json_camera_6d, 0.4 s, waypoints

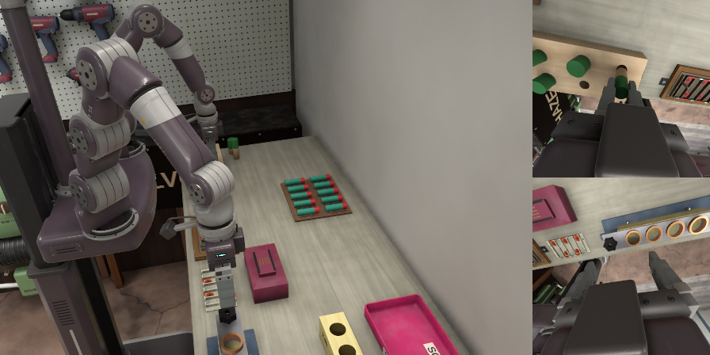R -81 202 875, 6 85 52, 18 50 -85, 94. L -182 -76 1516, 6 85 52, 20 50 -84, 23. Base. Camera 843, -6 -85 -52
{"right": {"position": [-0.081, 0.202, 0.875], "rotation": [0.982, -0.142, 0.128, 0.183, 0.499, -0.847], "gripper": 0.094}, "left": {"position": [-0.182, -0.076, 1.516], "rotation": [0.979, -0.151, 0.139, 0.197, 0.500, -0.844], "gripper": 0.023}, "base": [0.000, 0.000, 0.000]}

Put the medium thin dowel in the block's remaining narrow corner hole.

{"right": {"position": [-0.081, 0.202, 0.875], "rotation": [0.981, -0.143, 0.128, 0.183, 0.499, -0.847], "gripper": 0.094}, "left": {"position": [-0.181, -0.057, 1.527], "rotation": [0.979, -0.151, 0.139, 0.197, 0.500, -0.843], "gripper": 0.000}, "base": [0.000, 0.000, 0.000]}
